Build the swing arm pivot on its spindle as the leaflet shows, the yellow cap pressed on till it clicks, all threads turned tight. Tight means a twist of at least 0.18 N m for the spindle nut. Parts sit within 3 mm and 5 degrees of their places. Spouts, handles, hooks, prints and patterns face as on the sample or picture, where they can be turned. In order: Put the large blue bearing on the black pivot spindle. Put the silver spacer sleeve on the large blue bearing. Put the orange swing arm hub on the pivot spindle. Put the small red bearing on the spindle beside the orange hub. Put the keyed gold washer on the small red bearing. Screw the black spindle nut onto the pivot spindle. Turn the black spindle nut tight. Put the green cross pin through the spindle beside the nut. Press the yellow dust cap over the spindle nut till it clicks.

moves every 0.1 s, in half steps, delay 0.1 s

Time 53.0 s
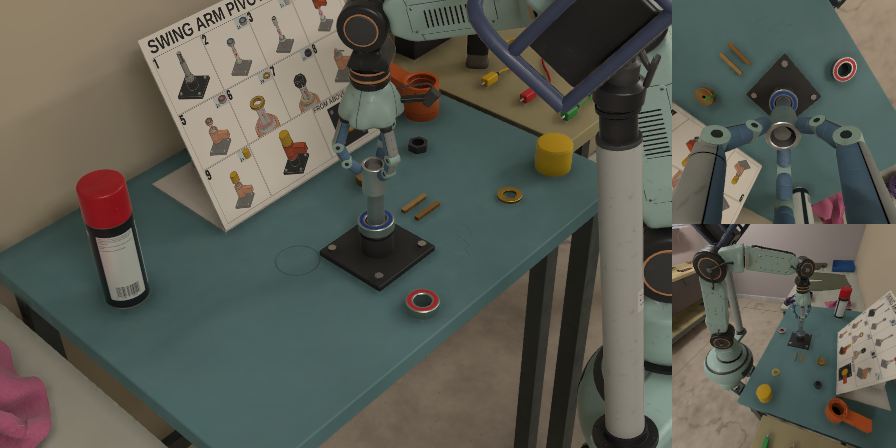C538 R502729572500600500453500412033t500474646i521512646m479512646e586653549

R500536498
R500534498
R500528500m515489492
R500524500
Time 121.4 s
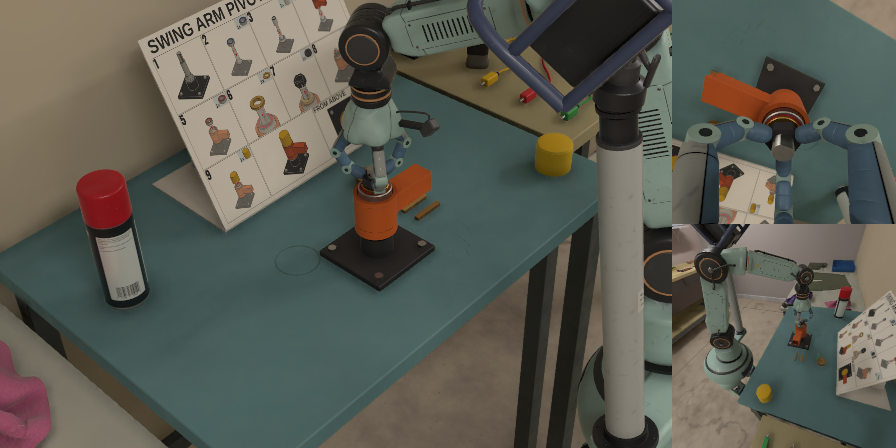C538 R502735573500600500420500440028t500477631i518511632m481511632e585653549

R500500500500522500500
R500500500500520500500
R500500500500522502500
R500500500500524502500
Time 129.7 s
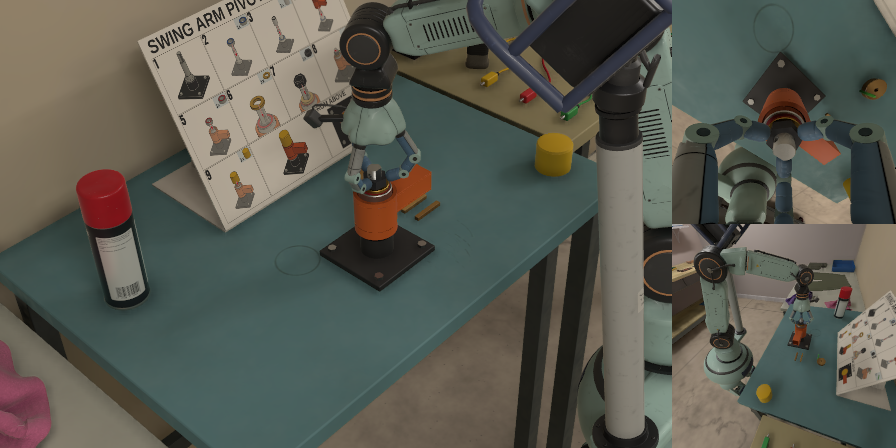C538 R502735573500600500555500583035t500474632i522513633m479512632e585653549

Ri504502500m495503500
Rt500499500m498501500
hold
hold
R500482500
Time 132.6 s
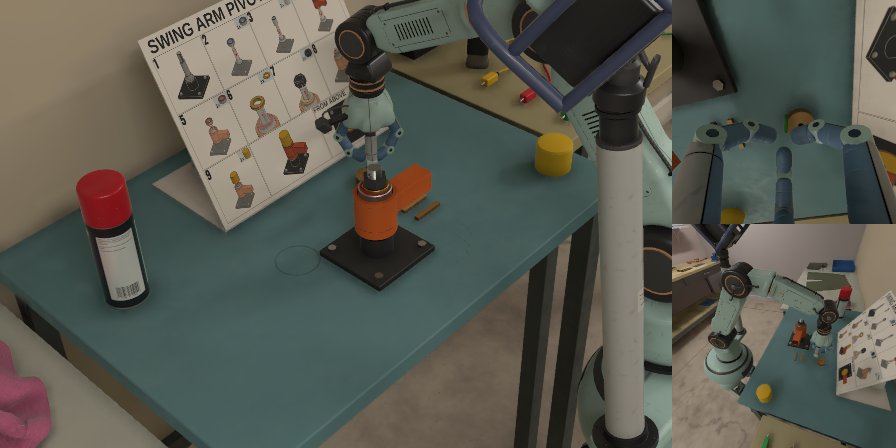C538 R501758616500600500491500600018t500482632i514509632m485509633e568665567

R500500502500442498500
R500500502500444500500
R500500502500454500500
R500500502500466500500
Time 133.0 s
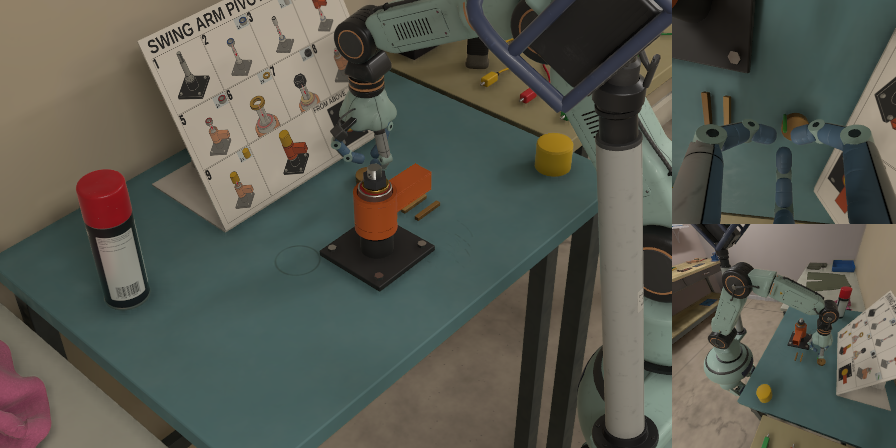C538 R501758617500600500451500587018t500482632i514509632m485509633e568665568

R500500500500482500500
hold
hold
hold
R500510500
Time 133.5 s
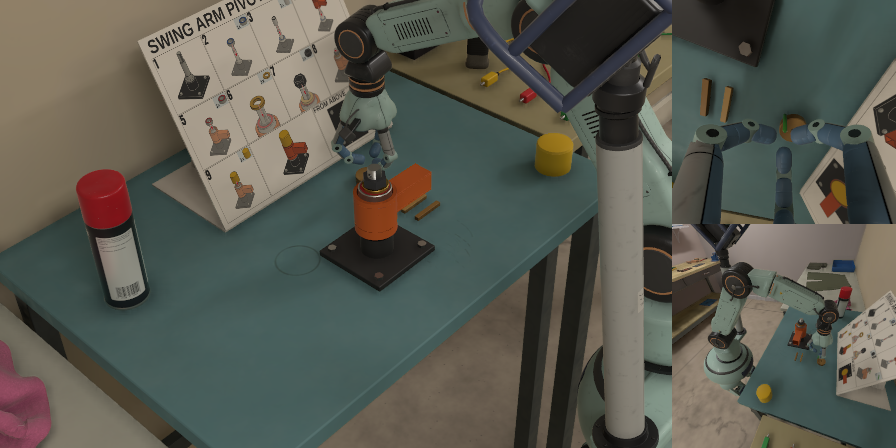C538 R501758617500600500441500581018t500482632i514509632m485509633e568665568

R500520500t500505500i496497500m504497500
R498522500
R498520500t500505500i496497500m505497500
R500512500t500504500i496498500m505498500
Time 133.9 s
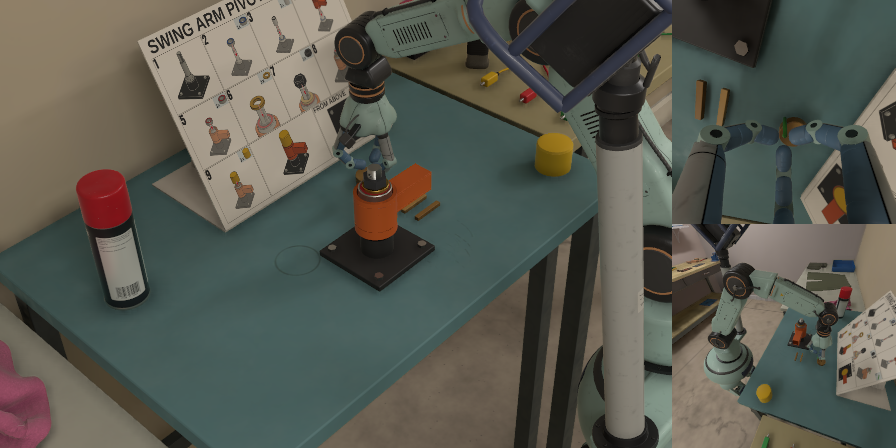C538 R501761617500600500441500581012t500486632i512507633m488507633e567666568

Rt500504500i496498500m505498500
Rt500504500i496498500m505497500
Rt500504500i496498500m505497500
Ri499500500m501499499
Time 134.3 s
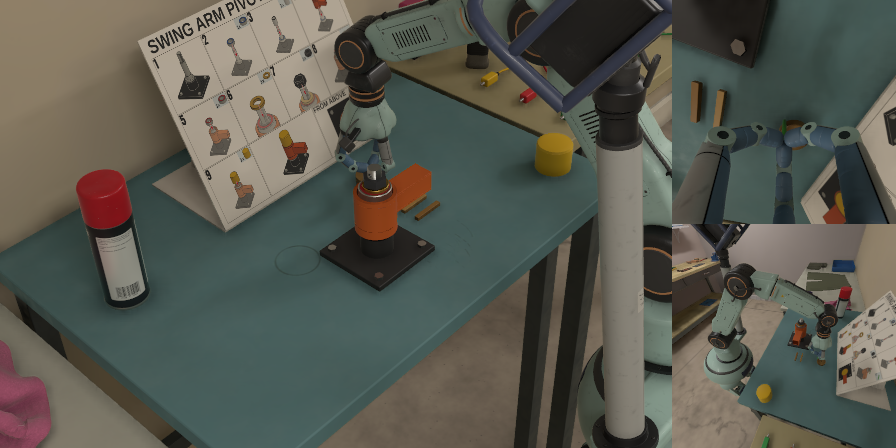C538 R501763617500600500441500581001t500491632i508504633m493504633e567666569

R500502500t500501498i497498497m503498496
R500500500t500503497i495497495m505497495
R502488500498498500500i495497496
R502472498496498504500
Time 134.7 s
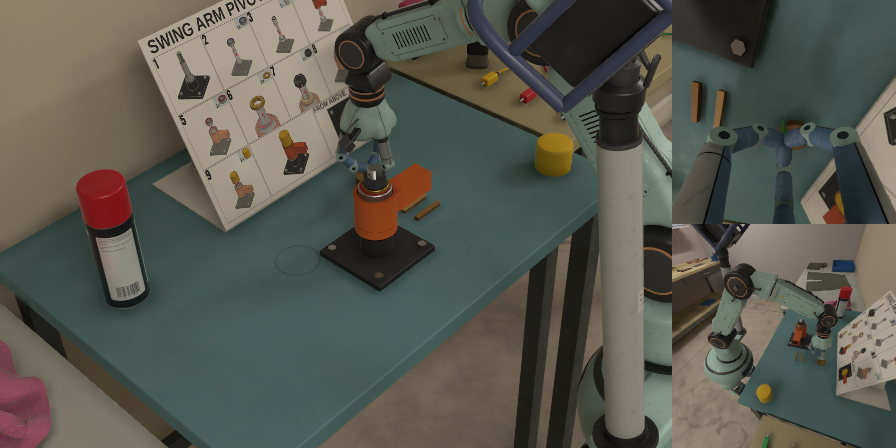C538 R501763617500600500441500581000t500492632i507504633m493504633e567666569

R507458489491494511500
R513452483485490515500
R516456479478486522500m506497496
R518462475474484528500
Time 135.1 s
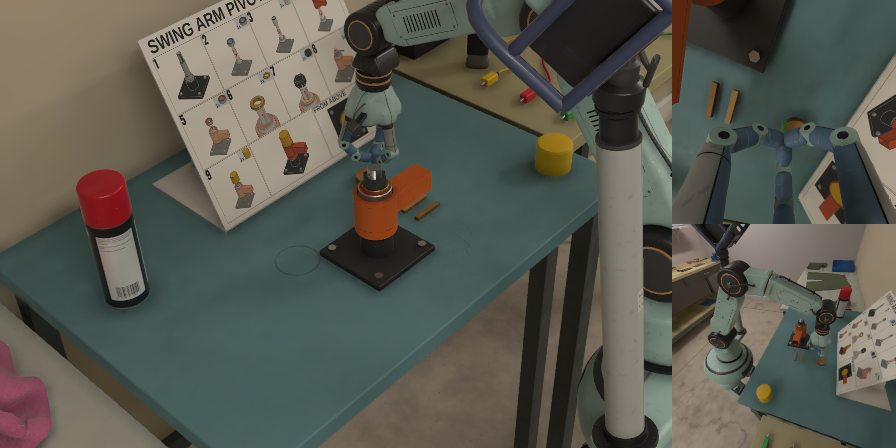C538 R502755615493600494438501578000t500492632i507504633m493504633e572663567

R522468472472484532500t500504497i494497495
R522470470472482532500t500505497i493496495m507496495
R522470468473482534500t500505496i493496494
R520470468473482536500
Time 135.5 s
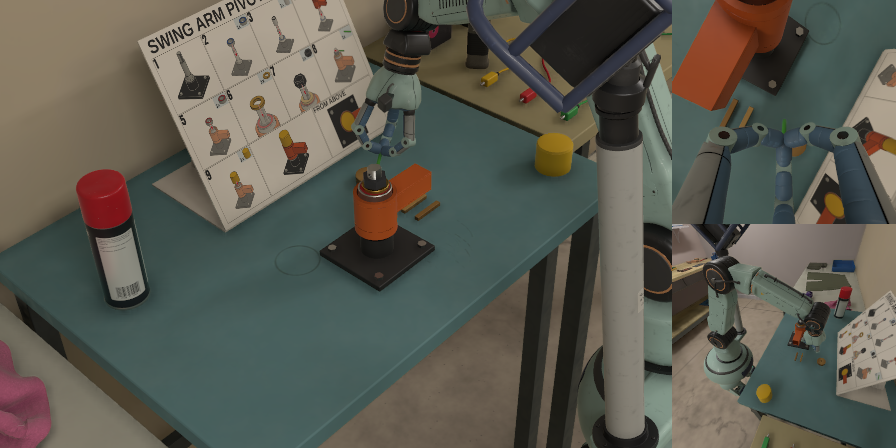C538 R506746608473592473428499570000t500492632i507504633m494504633e580659565

R520470468475484538500
R520470470477484538500
R522470470477486540500
R520472468477486540500
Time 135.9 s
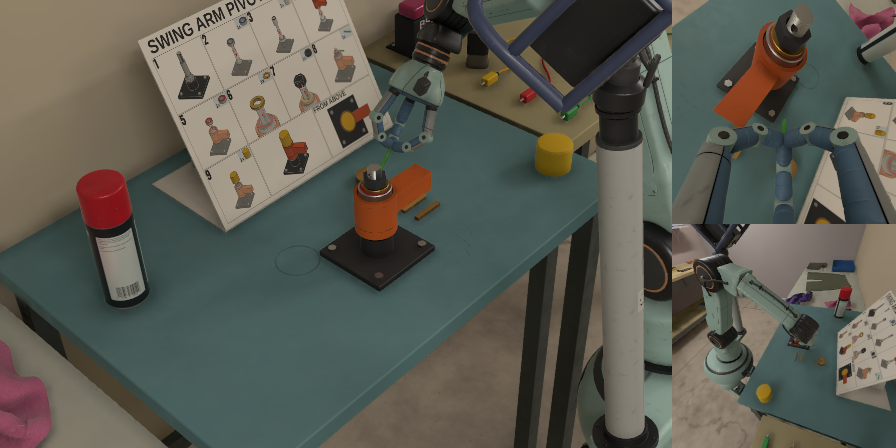C538 R510739601453575453422490561000t500492632i507504633m494504633e586657564

R518474469477488540500
R516476469479488542500
R514480469479490544500
R510484469479492544500
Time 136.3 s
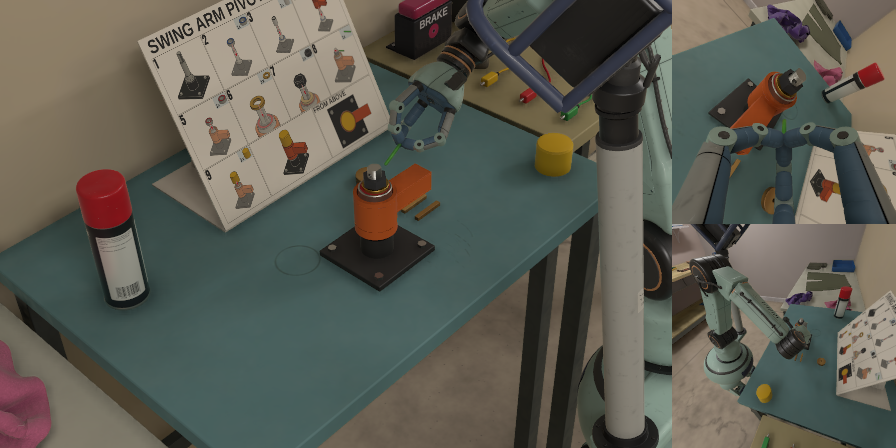C538 R514732594439549438422474557000t500492632i507504633m494504633e588657565

R506490471481494542500
R500498474483494539500
R496504476485496535500
R494508480486498529500
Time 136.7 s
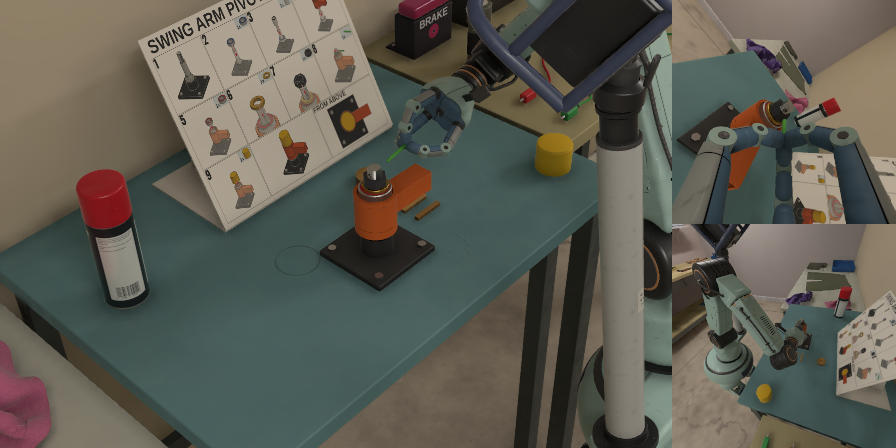C538 R515729587431519430430458558000t500492632i507504633m494504633e586659571

R493510485490498523500
R493508488493498517500
R496506494
R498502498498500502500
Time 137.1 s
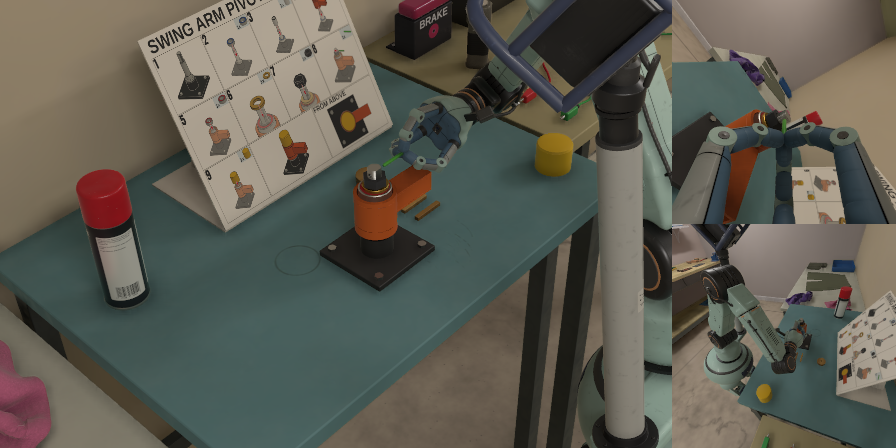C538 R513731584430501429438450561000t500492632i507504633m494504633e582663577

R500500500
hold
hold
R496502500
R494504500
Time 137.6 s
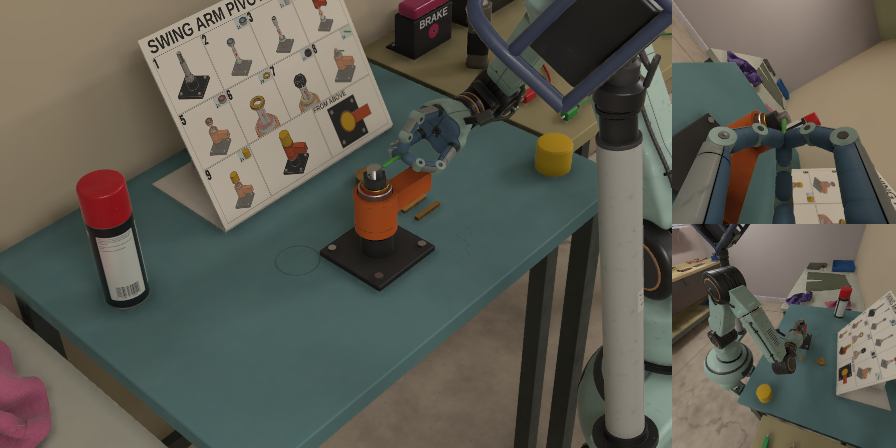C538 R513731584430500429438450561000t500492632i507504633m494504633e582664577

R492506501500498500500
R492506501
R492504499
R492502495
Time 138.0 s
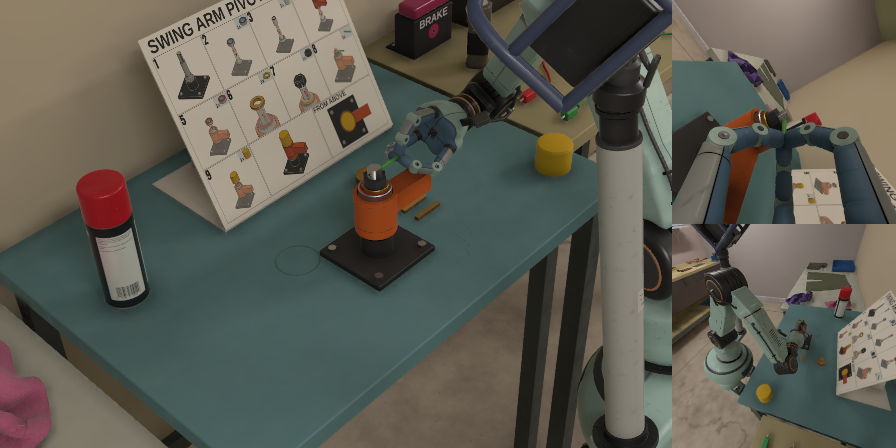C538 R512732584431500428438450560000t500492632i507504633m494504633e581665578

R491500493
R491500493
R493500492t500504497i495497496m505498497
R493500490
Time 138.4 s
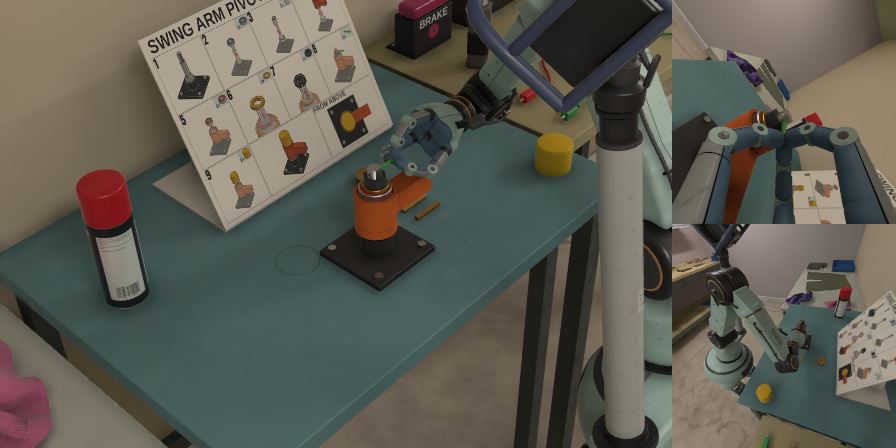C538 R510732582430500428438450560000t500492632i507504633m493504633e580665578

R493500490
R491500493
R491500493
R493500492
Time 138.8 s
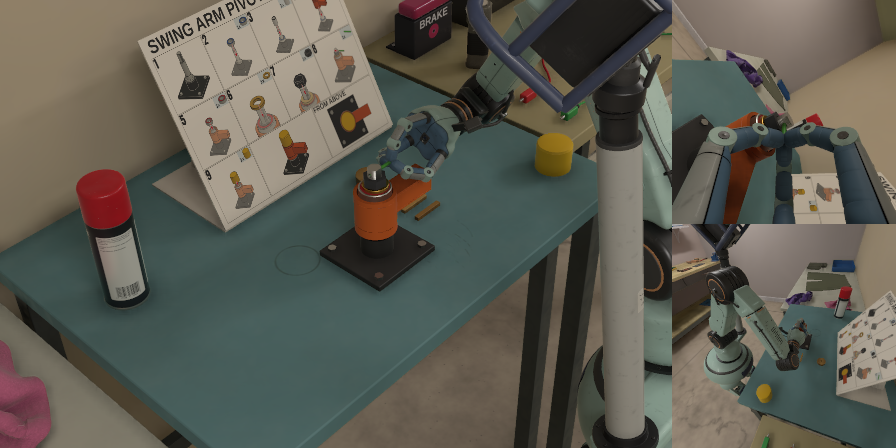C538 R508732580431500428438450560000t500492632i507504633m494504633e580664577

R493500492
R491500493
R491500493
R493500492
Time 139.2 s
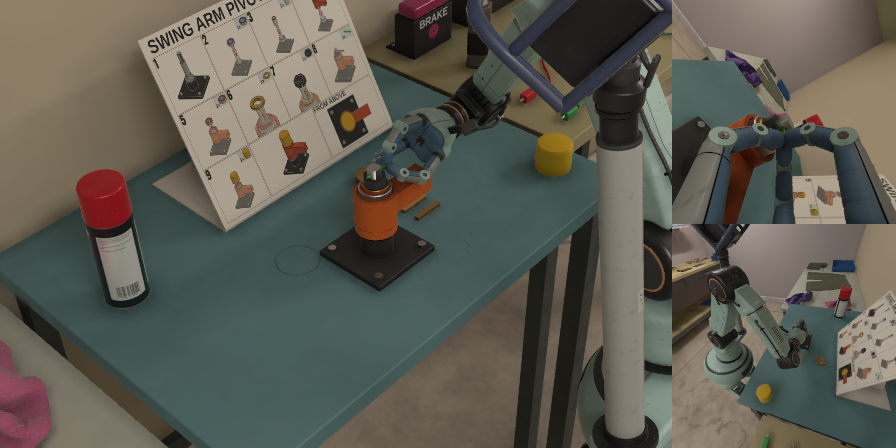C538 R506732579430500428438450560000t500492632i507504633m494504633e579664576

R493500492
R494500494
R500500500
Ri494496495m506497496
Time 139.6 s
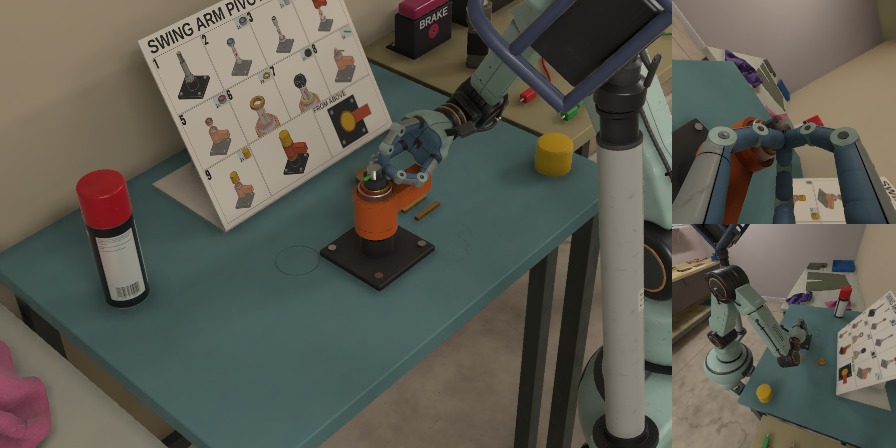C538 R505732577431500428438450560000t500492631i507504633m494504633e579664575

hold
hold
hold
hold
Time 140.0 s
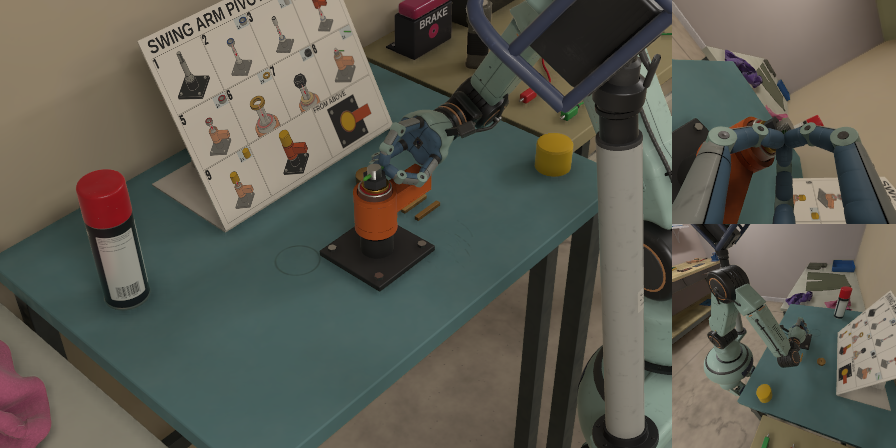C538 R505732578430500428438450560000t500492632i507504633m494504633e579664575

Rt500503499i495497496m504498497
R500500502t500501500i498499499m502499499
Rt500499500i501501500m499501500
Rt500497500i503502500m497502500
Rt500494500i505503500m495503500
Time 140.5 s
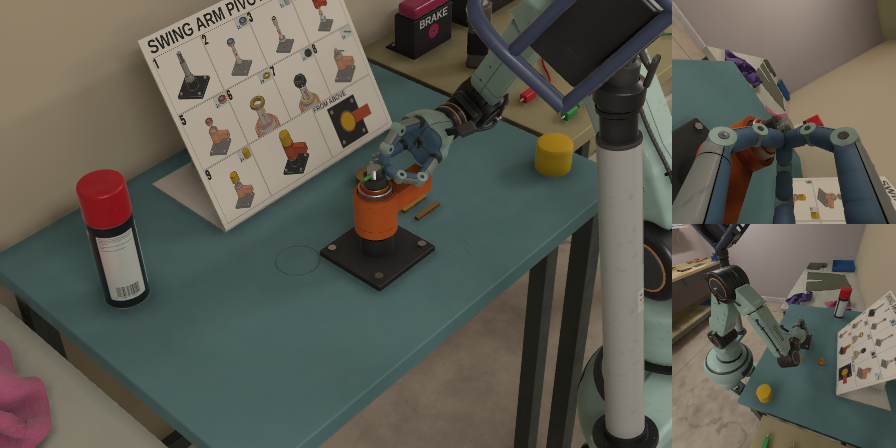C538 R505732578430500428438450560001t500492632i507504633m493504633e579664575

Rm495503500
hold
hold
hold
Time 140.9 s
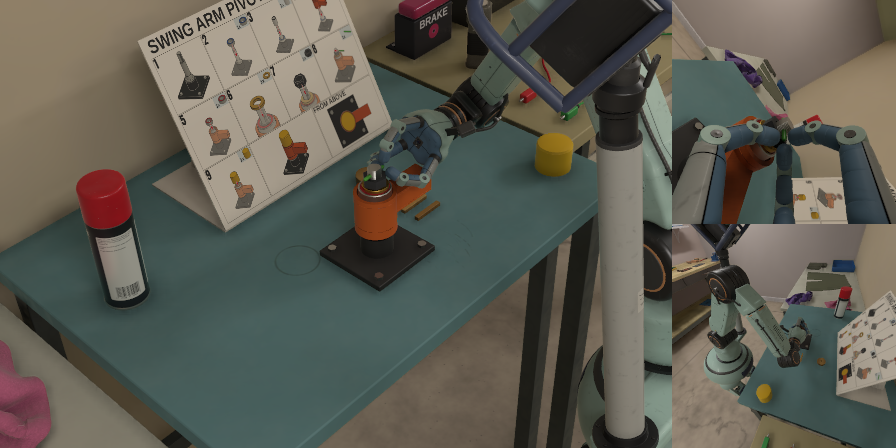C538 R505732578430500428438450560012t500486632i512507633m488507633e579664576

hold
R500500502
R506500506
R511502509t500505501i496497500m505497500
R511502511
R509502511t500505500i496497500m505497499
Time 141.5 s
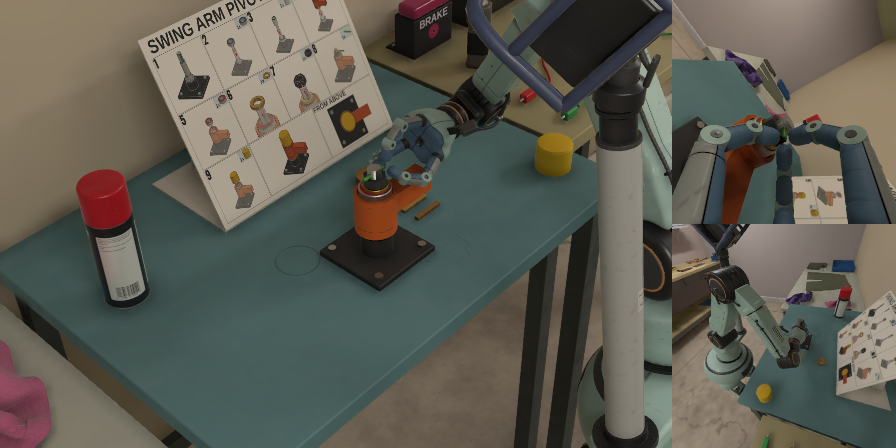C538 R507732579430500428438450560011t500487632i512507633m489507633e579664576

R507500508t500505500i495497500m505497500
R504500504t500505500i495498500m504497500
R500500498t500501499i498499498m502499498
R496500496t500503497i495497496m505497496
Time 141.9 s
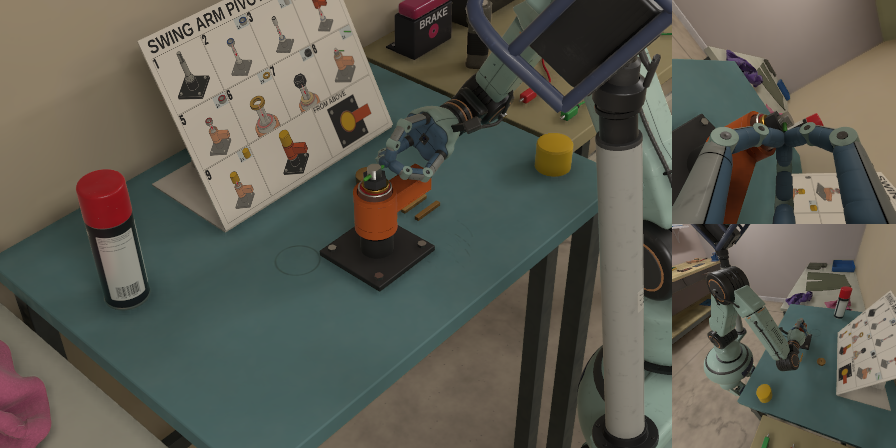C538 R508732581430500428438450560000t500493634i507504634m493504634e580665577

R494500494t500504497
R494500494t500504498
R496500494
R496500494
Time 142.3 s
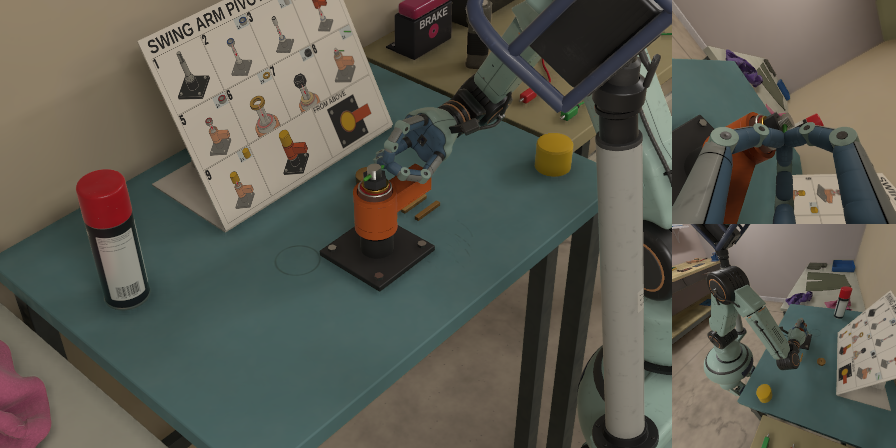C538 R507732580430500428438450560000t500493633i507504633m494504633e579664576

R496500494
R496500494
R496500496t500501499i498499498m502498498
Rt500496499i502501499m497501499
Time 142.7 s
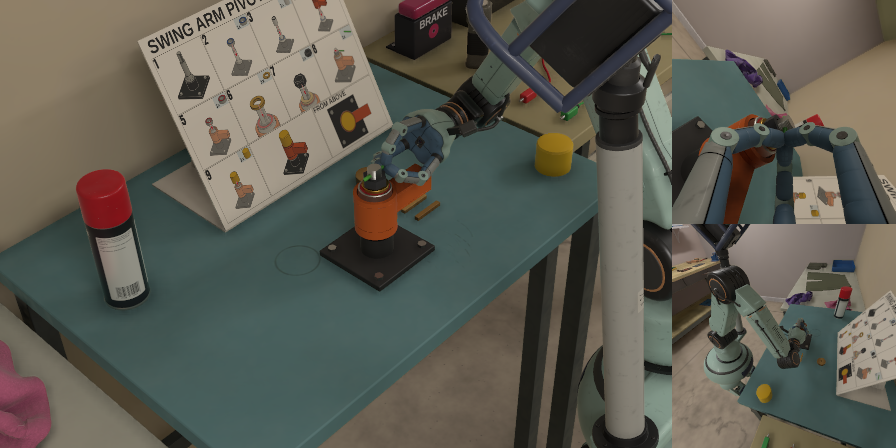C538 R506732578430500428438450560000t500493633i507504633m494504633e579664576

Rt500493499i505503499m494503499
Rt500494500
hold
hold
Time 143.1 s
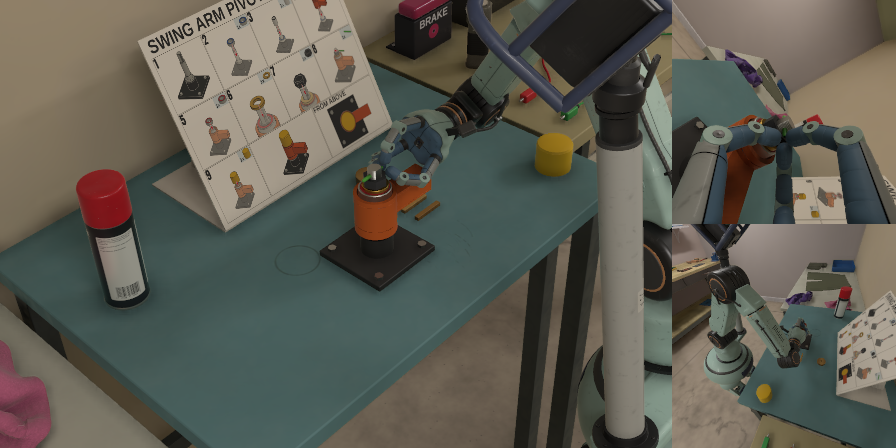C538 R506732578430500428438450560009t500487632i511506632m489506632e579664576

hold
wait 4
R513498511502500498500t500488500i510506500m490506500
R522494522506500496500t500481502i521512507m479512507
R519488517513500487500t500478510i523514513m477513513
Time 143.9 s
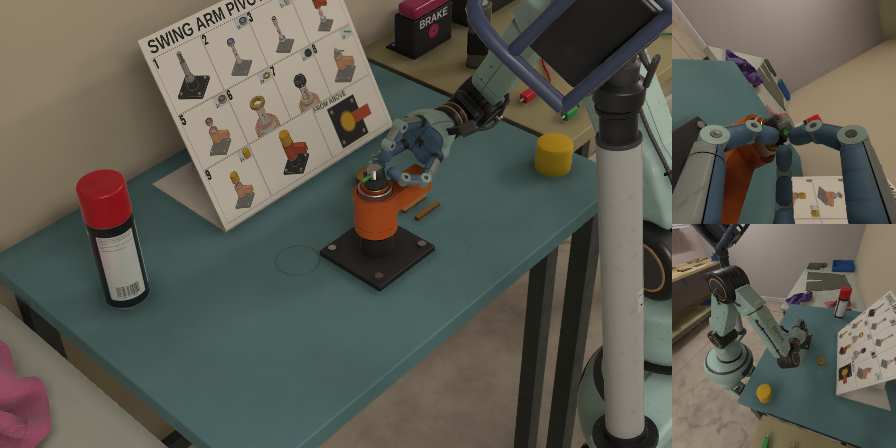C538 R507732579430501428437450560017t500483633i514508632m486508632e579664576

R508484505522500478500t500480513i518511512m482510512
R500478494530500472500i510506507m490506507
R495474490536500467500
R495472488537500463500
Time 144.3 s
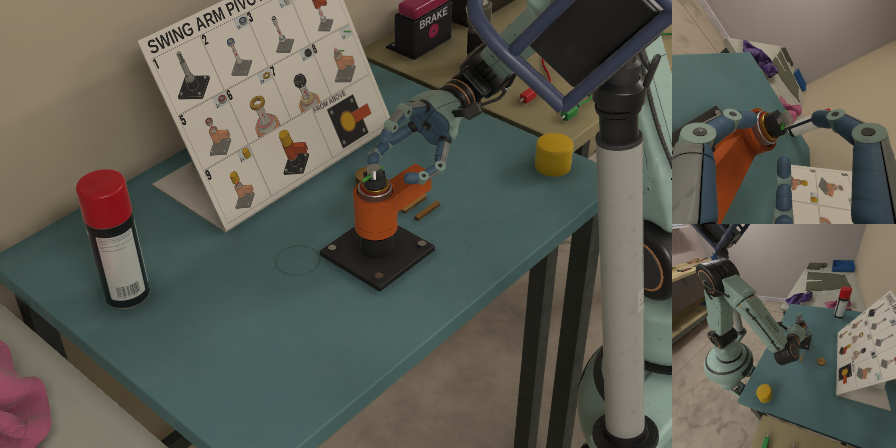C538 R509729581432522430430452553072t500456646i538522646m462522646e585658567

R493470488539500463500
R491472489537500465500t500499500
R491474491535500465500
R493476490532500469500
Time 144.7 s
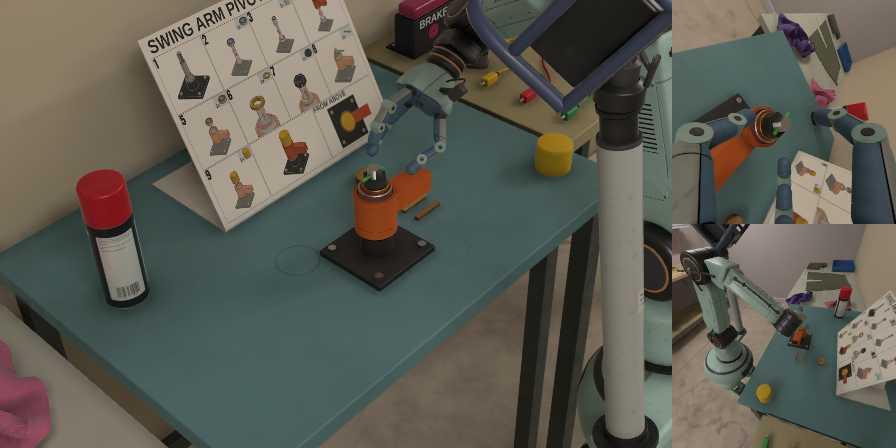C538 R508723578445561443416461538075t500455647i540523647m460523647e595651550

R493478492528500476500
R496484494521500480500
R496490496513500487500
R498496498508500493500
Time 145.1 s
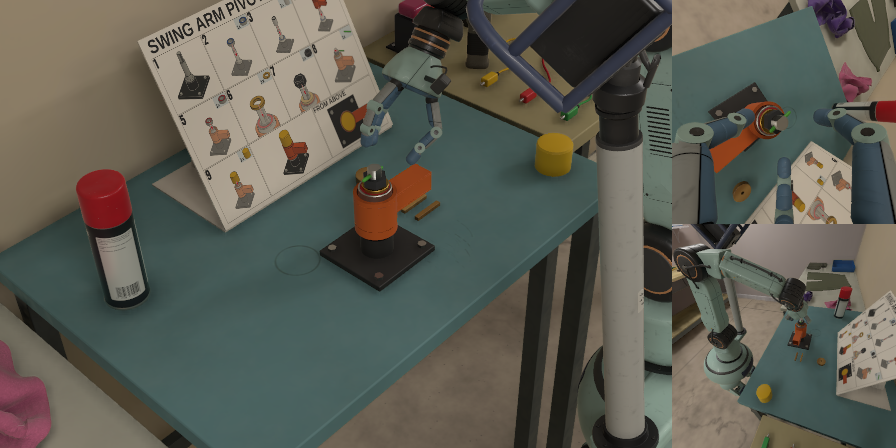C538 R507720577457578455410469532076t500454647i540523647m460523647e597651547

hold
hold
hold
R498502498506490504500t500508493i490494488m510494488
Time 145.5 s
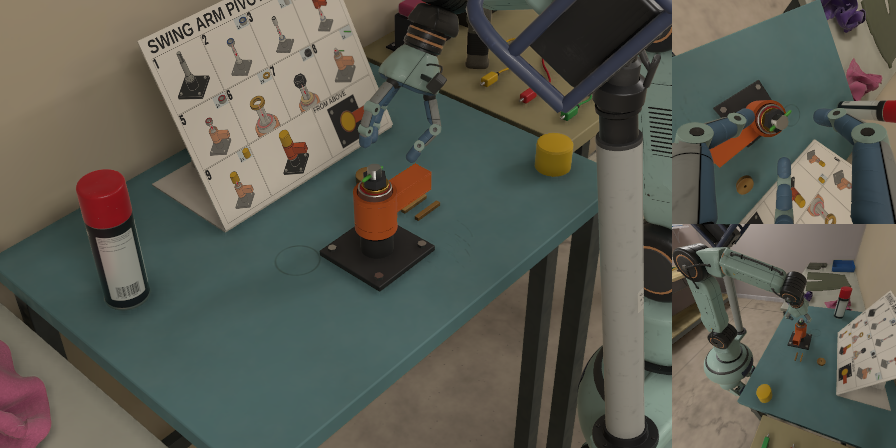C538 R506719577459581458410471531076t500454647i540523647m460523647e597650547

R496504494517476507500t500512489
R493504492525462510500t500512487i490494488m510494488
R491504491531450514500t500510492i491495494m509494494
R487506489537436515500i490494498m510494498
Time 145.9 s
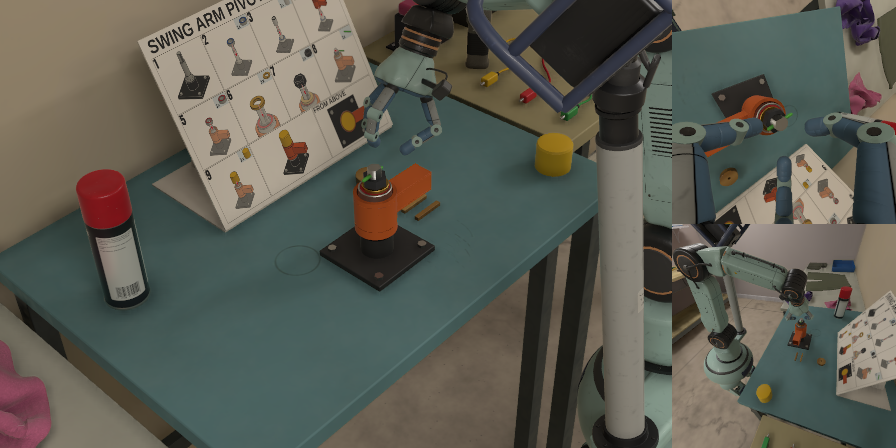C538 R506720576463585461407463507048t500468634i528516634m472516634e597651547

R485508487543426515500t500504499i489494499m510494499
R485510487543420513500t500503500i490494500m510494500
R487508487541418513500t500505500i495497500m505497500
R485508485539414509500t500508500i496498500m504498500
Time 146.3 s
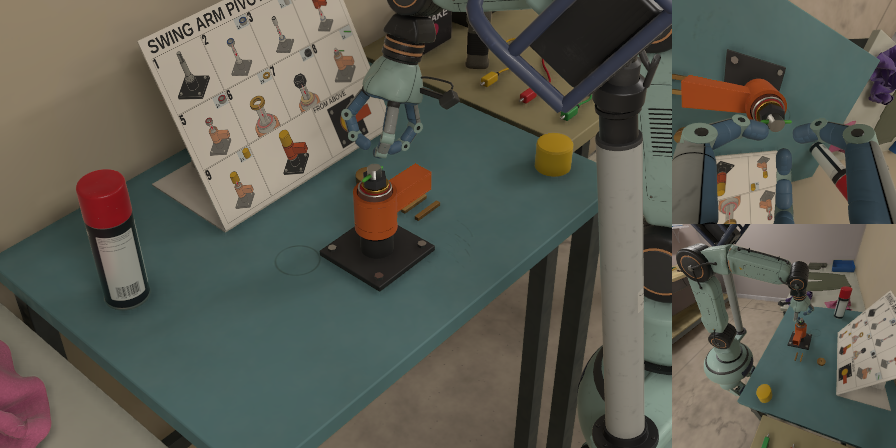C538 R503722573473592471426461445025t500474633i516509633m484509633e595651547

R485510485537414507500t500502499i498499499m502499499
R485510487532414504500t500502498i495497497m505497497
R487508487530416502500t500504500i499500500m501500500
R489508489524426500500m500500501
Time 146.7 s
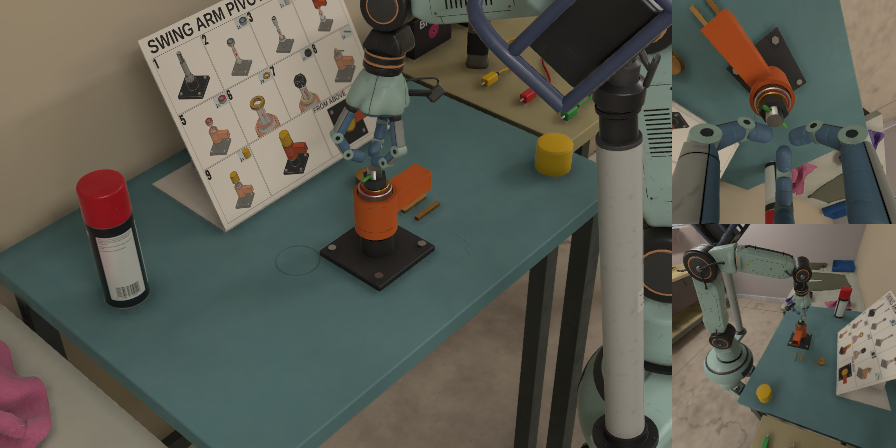C538 R500725570484597483479480404016t500479631i512507631m488507631e592652548

R491506489520438498500t500505501
R491504493514452497500t500501499i499499499m501499499
R494504494510466497500t500502498i496497497m504498497
R498502498506482500500t500501500i501500500m499500500
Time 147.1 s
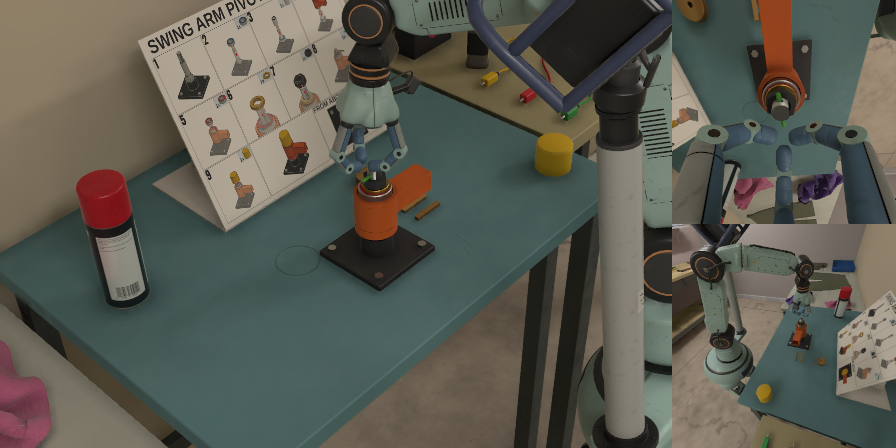C538 R498726568491599491522493403013t500484632i512507632m488507632e588653549

R500500498500494500500
hold
Ri501501501m499501501
hold
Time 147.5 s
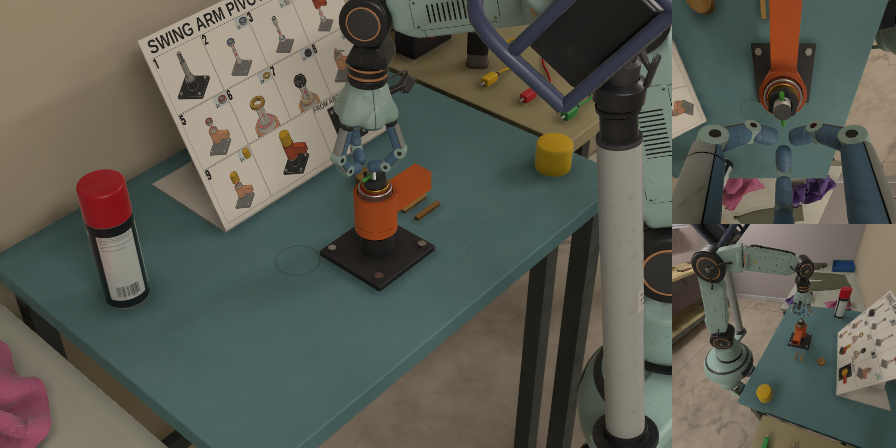C538 R498726568492599491527494404014t500485632i513507632m487507632e587653549

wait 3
R500502500
R500506500
R500510500
R500510500
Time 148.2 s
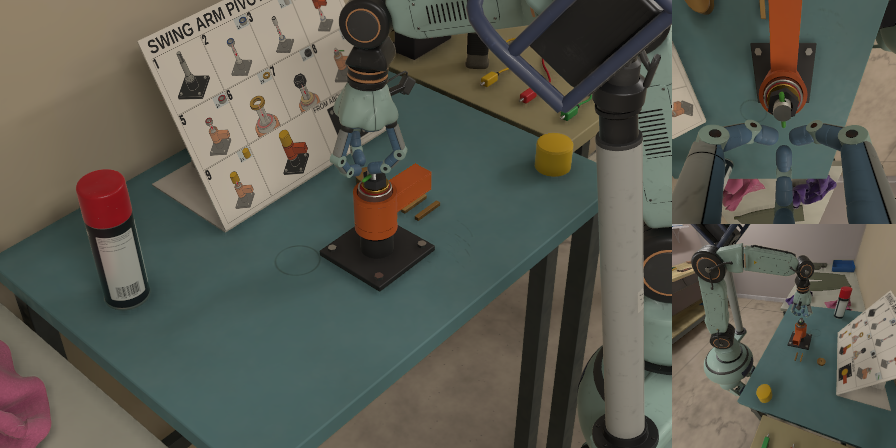C538 R498727568492599491527494404014t500485632i513508632m487507633e587653549

R500510500
R500510500
R500510500
R500510500
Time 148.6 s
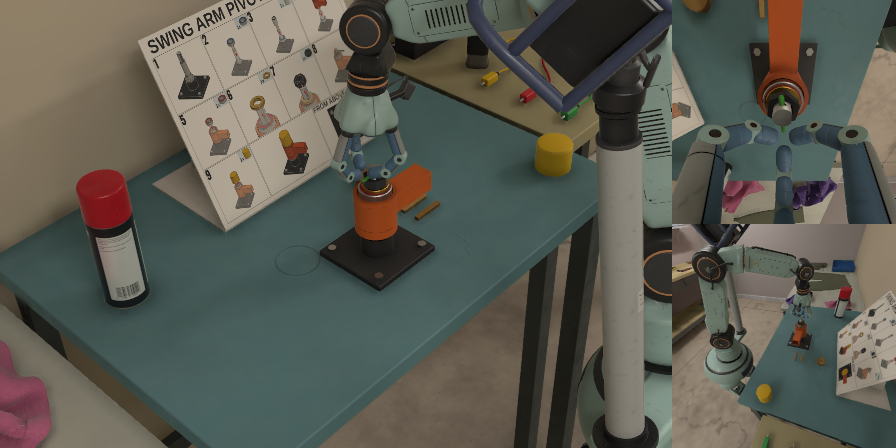C538 R498729568492599491527494404014t500485632i513508632m487507633e586653549

R500510500
R500510500502500500500
R500508500
hold
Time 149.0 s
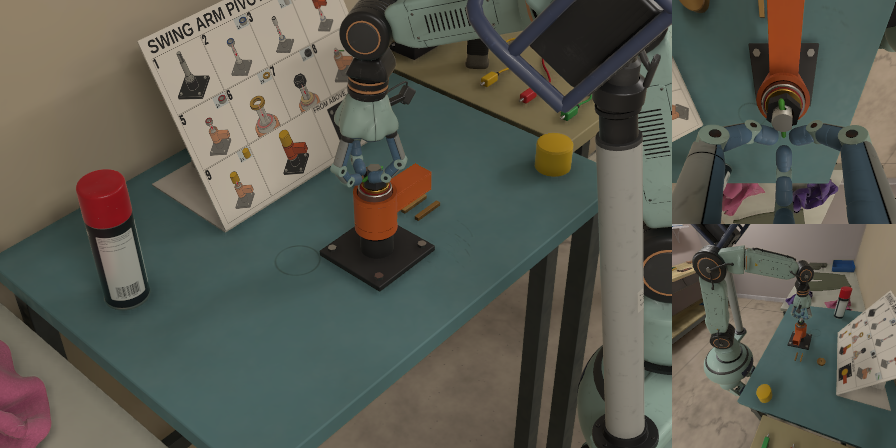C538 R498731568492599492527494404014t500485632i513508632m487507633e586653549

hold
R500500502
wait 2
Rt500505500i496497500m504498500
hold
Rt500505500i496497500m504497500
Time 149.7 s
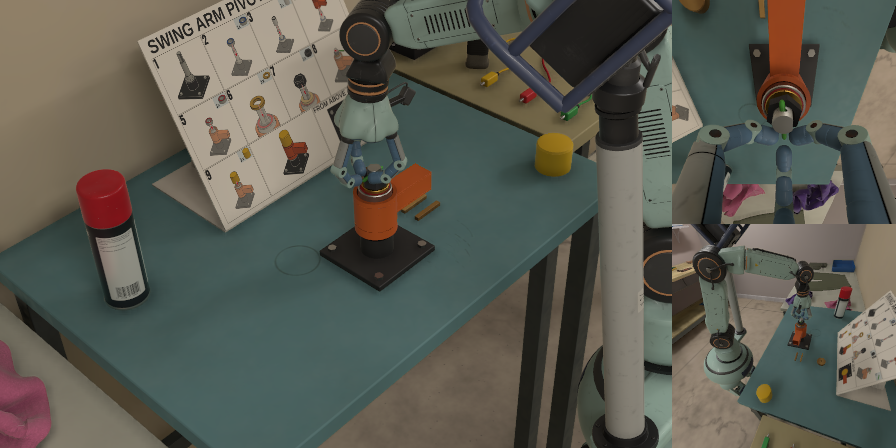C538 R498732568492599492527495404012t500486632i512507632m488507633e586653549

Rt500504500i496498500m504497500
Rt500499500i500500499m504497500
Ri500500499m505498500
Rt500502499i497498498m502500499
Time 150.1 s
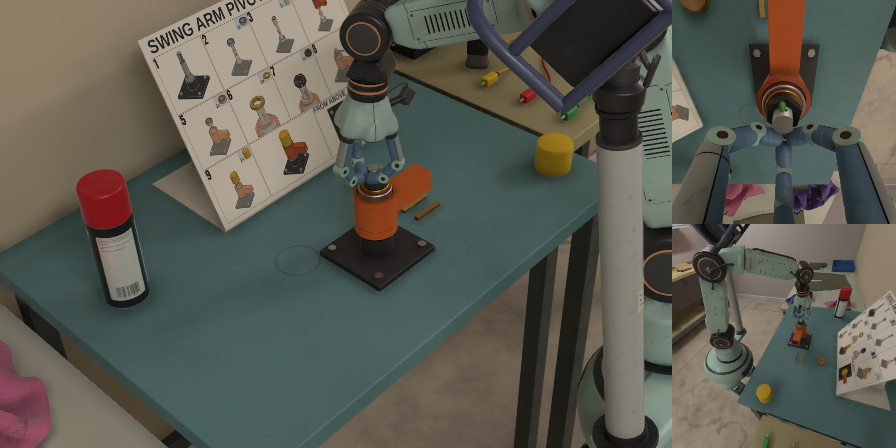C538 R498732568492599492527495404004t500489633i509506634m493504633e586653549

Rt500505498i494496497m503499497
Rt500506497i492495495m504497495
Rt500504498i495496497m502498497
Rt500504498i495497497m504499497
